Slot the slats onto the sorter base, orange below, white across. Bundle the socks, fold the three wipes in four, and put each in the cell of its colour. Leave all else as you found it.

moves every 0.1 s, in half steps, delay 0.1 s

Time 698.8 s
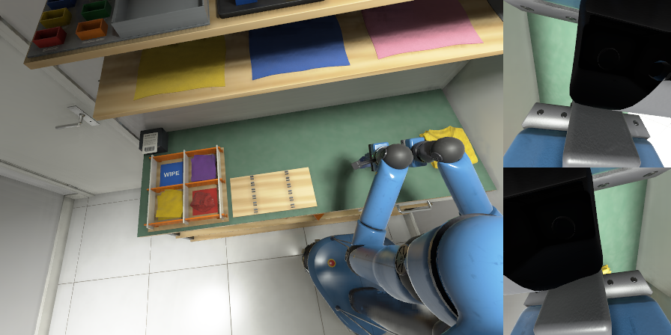C566 R611713345486591539492459591004e661694263 L589713343507591541508541409006e561694251

hold
hold
hold
hold
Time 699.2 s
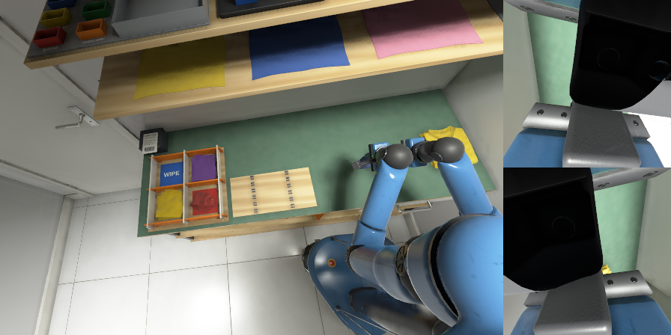C566 R611713345486591539492459591004e661694263 L589713343507591541508541409006e561694251

hold
hold
hold
B500502500
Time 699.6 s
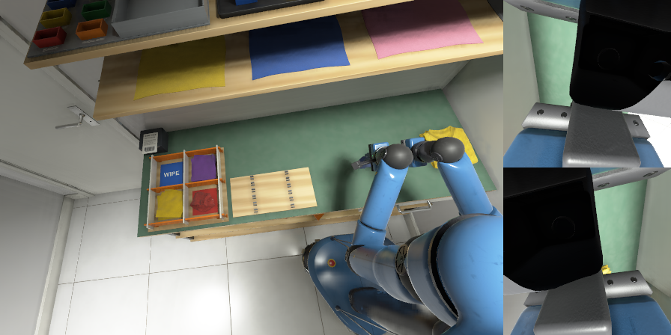C566 R611713345486591539492459591004e661694263 L589713343507591541508541409006e561694251

B500505500
B500509500
B500513500
B500517500
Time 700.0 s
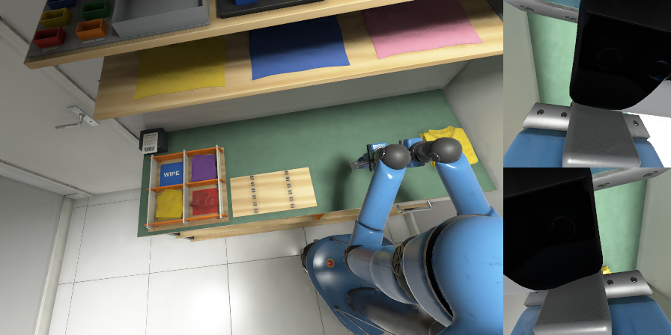C566 R607713345486591539492459591004e657694262 L585713343507591541508541409006e557694251

B500520500
B500524500
B500527500
B500531499
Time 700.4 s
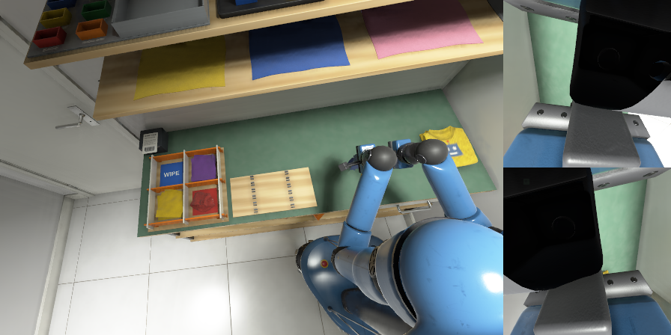C566 R597713344486591539492459591004e647694262 L575713342507591541508541409006e547694250

B500534499
B500537500
B500540500
B500543500
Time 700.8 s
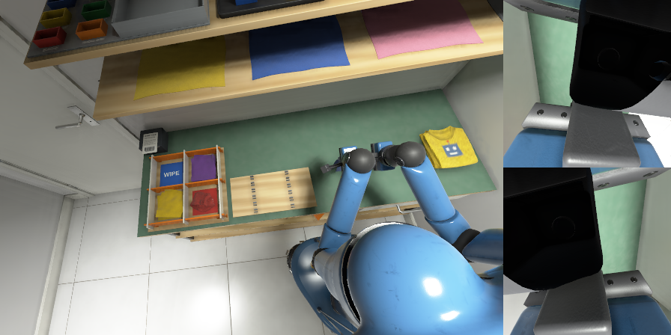C566 R581713343486591539492459591004e630694260 L559713341507591541508541409006e530694249

B500546500
B500549500
B500551499
B500553499
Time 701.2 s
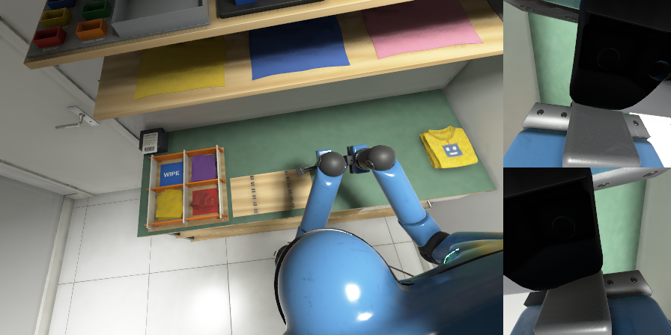C566 R557713341486591539492459591004e609694259 L535713339507591541508541409006e509694247

B500555500
B500557500
B500558500
B500560500
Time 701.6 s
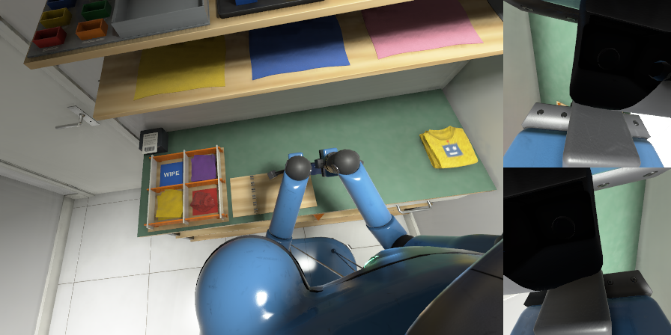C566 R535713340486591539492459591004e584694257 L513713337507591541508541409006e484694245

B500561499
B500562499
B500562500
B500563500
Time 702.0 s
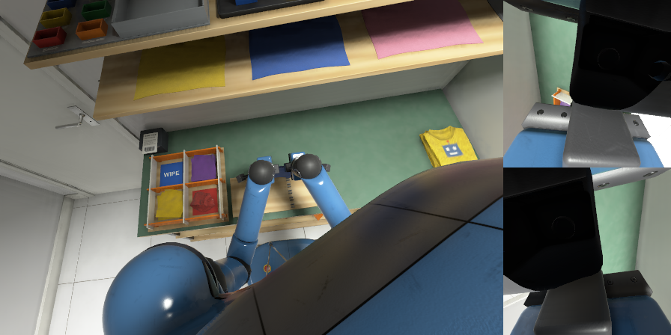C566 R504713337487591539492459591004e557694255 L482713335507591541508541409006e457694243

B500563499
B500563499
B500562500
B500562500
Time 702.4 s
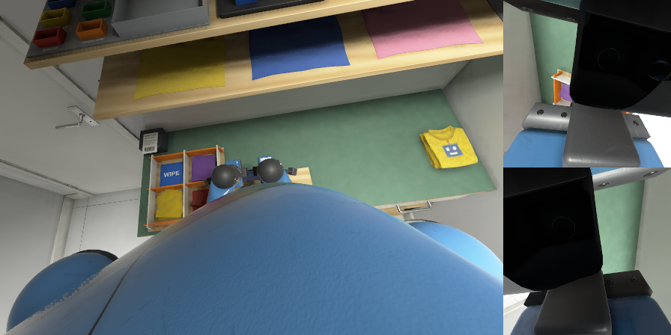C566 R480713335487591539493459591004e529694253 L457713333507591541508541409006e429694241

B500561500
B500560499
B500559499
B500558500
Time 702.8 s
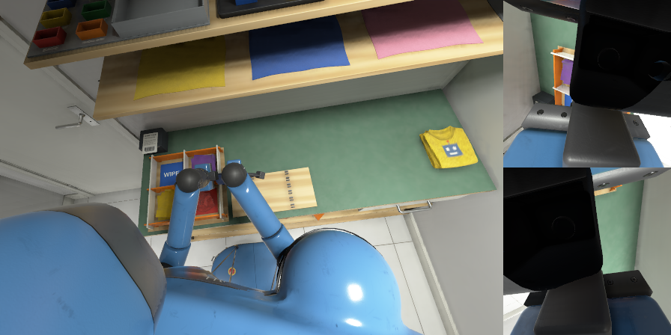C566 R453713334487591539493459591004e502694251 L431713332507591541508541409006e402694240

B500556500
B500554500
B500552500
B500549499
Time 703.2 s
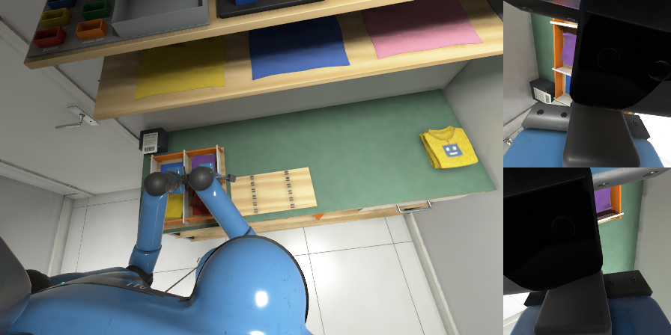C566 R426713332487591539493459591004e478694249 L404713330507591541508541409006e378694238

B500547499
B500545500
B500542500
B500538500
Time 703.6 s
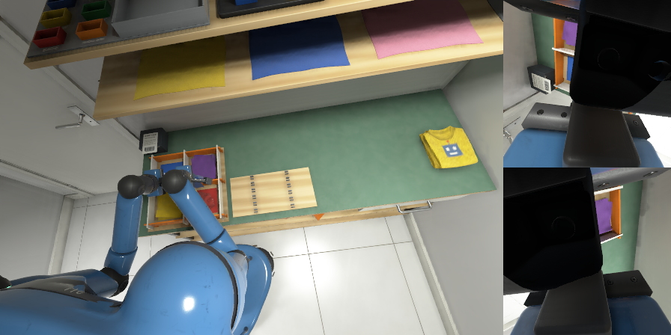C566 R407713330487591539493459591004e458694247 L384713328507591541507541409006e358694237

B500535500
B500532500
B500529499
B500526500
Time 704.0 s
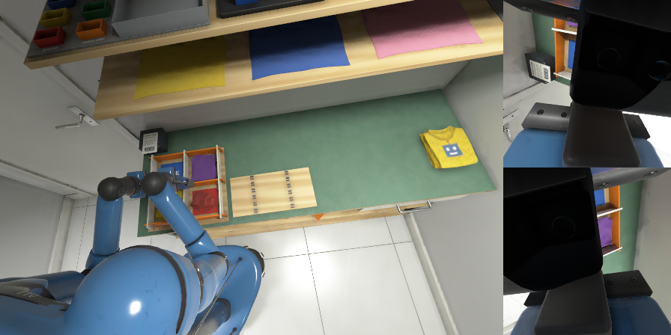C566 R395713330487591539493459591004e443694246 L372713328507591541507541409006e343694236

B500522500
B500518500
B500514500
B500511500
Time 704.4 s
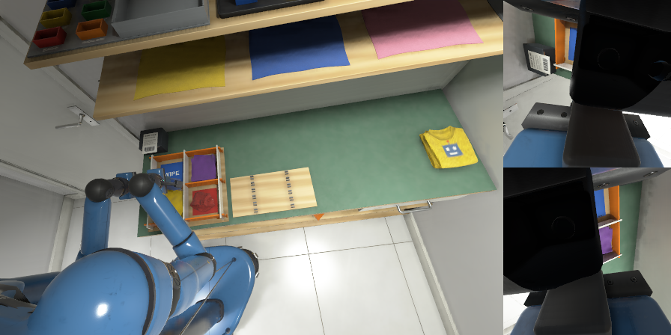C566 R386713329487591539493459591004e435694246 L364713327507591541507541409006e335694235

B500507500
hold
hold
hold
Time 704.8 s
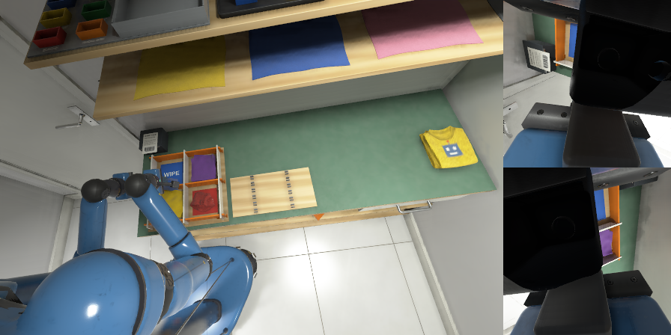C566 R384713329487591539493459591004e433694246 L362713327507591541507541409006e333694235

hold
hold
hold
R494496485498498500500 L496496485498500500500
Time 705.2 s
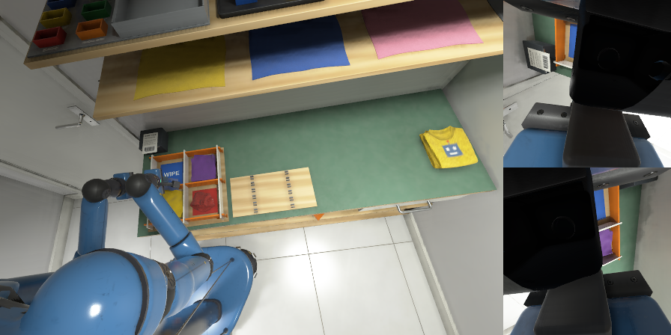C566 R384713329487591539493460591004e433694246 L362713327507591541507541409006e333694235

R492492471496498499500 L492494471496498499500
R491492466496498499500 L491494464496498499500
R491492468496498499500 L493494467496498499500
R493496479 L495496481
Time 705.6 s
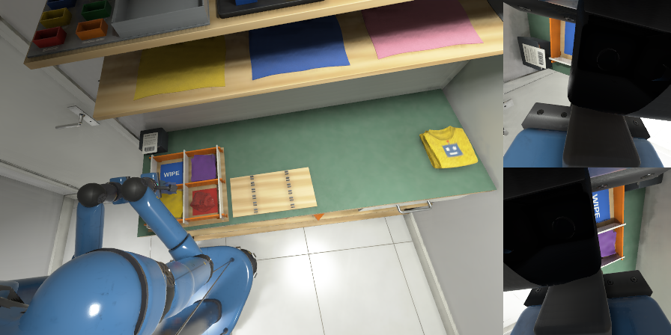C566 R383712322487592537491462592004e434694244 L361712320507592539509538408006e332694231

L499498496498500500500
L500500500
hold
hold
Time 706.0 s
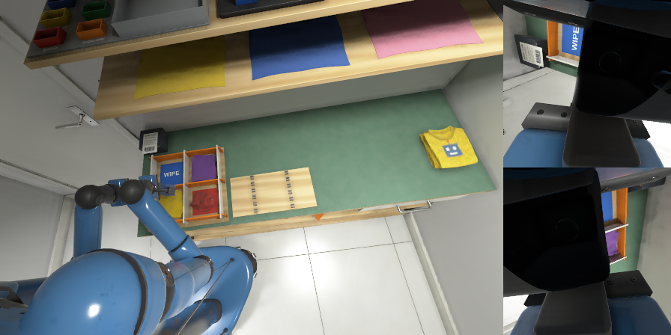C566 R382712322487592536491462592004e434694244 L360712320507592538509537408006e331694231

hold
hold
hold
hold
